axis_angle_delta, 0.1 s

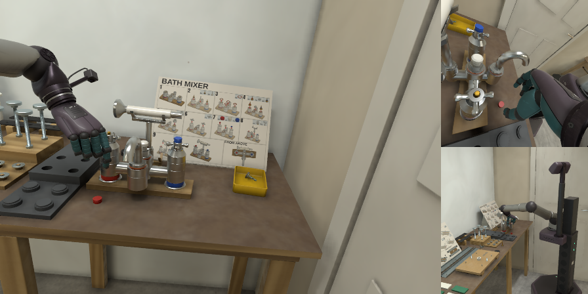R 507 137 116, 12 -7 -99, -25 -97 4, 38, tips 15 10 124, 15 82 125, 6 43 74, -10 40 66, -21 39 60. Base. Camera 35 -284 407, 90 23 -36, 29 -95 12

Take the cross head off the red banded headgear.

position: 3.7 1.2 4.7; rotation: -0.16 -0.47 -0.87 8.7; gripper: 2.8; thumb: 0.0 0.7 0.0; index: 0.0 -0.5 0.0; middle: 0.0 0.0 0.0; ring: 0.0 0.0 0.0; little: 0.0 0.0 0.0
